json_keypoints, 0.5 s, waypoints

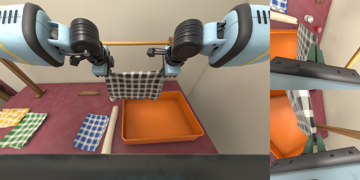R 493 -138 1179, 54 0 -84, 84 1 54, 13. L 494 129 1181, 54 -1 -84, 84 0 54, 2. Base. Head 0 45. Camera 115 0 1430, 71 0 -70, 0 -100 0
{"right": {"points": [427.9, -138.5, 1280.1, 478.9, -138.4, 1170.2, 506.4, -137.9, 1187.9]}, "left": {"points": [428.8, 130.8, 1281.5, 503.0, 129.2, 1186.5, 484.3, 129.3, 1174.5]}, "base": [0.0, 0.0, 0.000], "head": [0.001, 0.782]}

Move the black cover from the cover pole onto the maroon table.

{"right": {"points": [427.8, -138.6, 1280.1, 480.9, -138.4, 1171.6, 504.3, -138.0, 1186.6]}, "left": {"points": [428.8, 130.9, 1281.5, 503.6, 129.3, 1186.9, 483.6, 129.4, 1174.1]}, "base": [-0.5, 15.6, 0.000]}
